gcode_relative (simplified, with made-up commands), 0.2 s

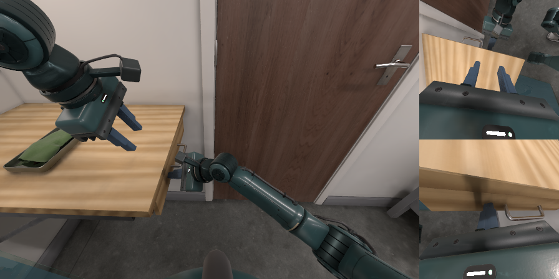R 468 140 751, 30 78 -54, 87 1 49, 0. L 387 176 974, 36 -19 -91, -93 0 -37, 40. Base. Head 2 38. Camera 116 2 1179, 79 3 -61, 4 -100 0

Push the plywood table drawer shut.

T1 G91 G1 X-0.1 Y4.4 Z0.0 A0.0 B0.0 C0.0 S3.6
